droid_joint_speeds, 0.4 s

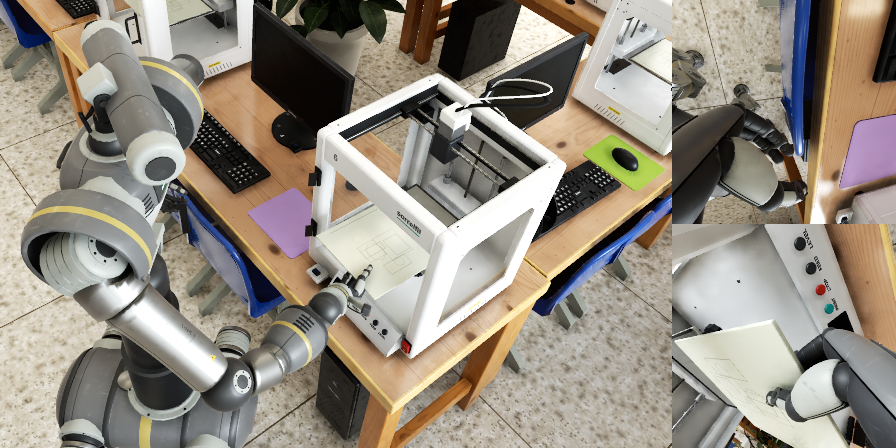R joints 42 16 -80 77 -122 12 -13, 522 155 229, 41 89 18, 8 16 -98, 0, tips 14 34 104, 18 44 105, 4 44 106, -10 42 102, -22 41 91. L joints -4 67 -122 90 -79 -83 -23, 3 414 119, 99 -9 -13, 13 -1 99, 26, tips 13 -20 104, 18 -59 105, 3 -59 105, -10 -59 102, -23 -61 92. Torso joints 410. Camera 437 -799 1472, 0 66 -75, 99 9 8

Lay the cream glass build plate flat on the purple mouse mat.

[-0.03, 0.03, 0.03, 0.04, -0.04, 0.02, 0.01, 1.00, 0.000, 0.000, 0.000, 0.000, 0.000, 0.000, 0.000, 0.000, 0.000, 0.000, 0.000, 0.000, 0.000, 0.000, 0.000, 0.00, 0.00, 0.00, 0.00, 0.00, 0.00, 0.00, 0.67, 0.000, 0.000, 0.000, 0.000, 0.000, 0.000, 0.000, 0.000, 0.000, 0.000, 0.000, 0.000, 0.000, 0.000, 0.000, 0.000]
